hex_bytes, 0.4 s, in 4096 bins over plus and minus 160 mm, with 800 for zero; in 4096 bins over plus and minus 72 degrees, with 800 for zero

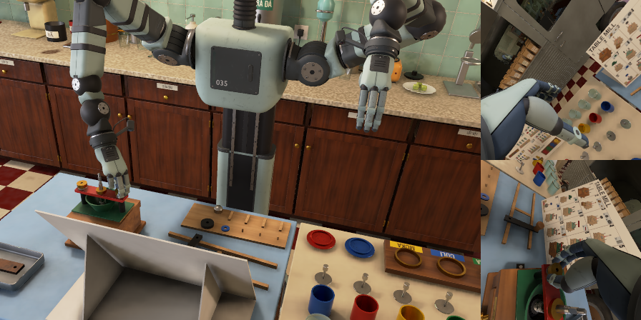R -267 615 872, 1 100 1, 53 0 -85, 17, tips 12 24 104, 20 53 105, 5 55 105, -8 35 47. L 261 330 762, 0 100 0, 25 0 97, 81, tips 13 10 103, 18 -89 104, 3 -89 105, -11 -90 102. Base. Camera 776, 3 51 86, 100 -6 0

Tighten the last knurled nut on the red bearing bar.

8057FD80180F803C95F8F8008008008008008008008008008008008007F17FD805800800800000800800800800800800800800800800800800800800800
